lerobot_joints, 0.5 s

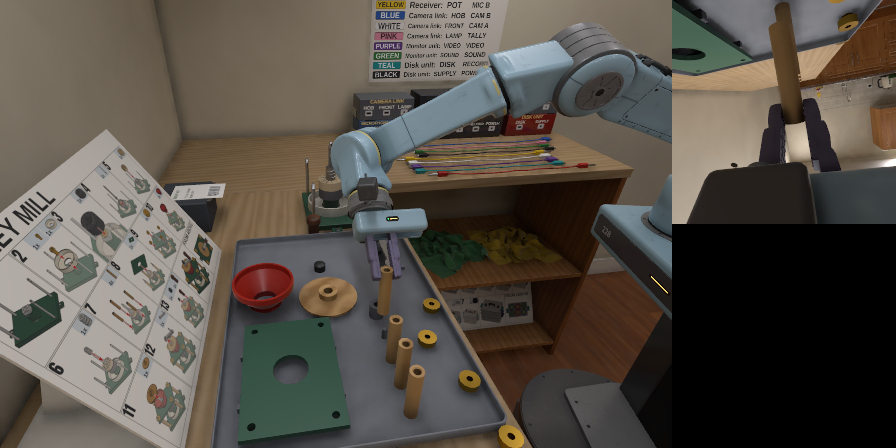R joints -21 66 -24 60 46 101 25, 686 277 123, -18 79 -58, -97 -22 0, 17. Torso joints 582. Camera 710 713 451, 8 -86 -50, -100 -9 0
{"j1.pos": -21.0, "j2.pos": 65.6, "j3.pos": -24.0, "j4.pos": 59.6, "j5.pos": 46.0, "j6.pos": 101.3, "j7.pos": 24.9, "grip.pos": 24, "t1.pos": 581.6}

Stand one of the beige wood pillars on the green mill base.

{"j1.pos": -14.1, "j2.pos": 60.8, "j3.pos": -27.9, "j4.pos": 66.4, "j5.pos": 54.0, "j6.pos": 95.5, "j7.pos": 30.6, "grip.pos": 19, "t1.pos": 581.5}
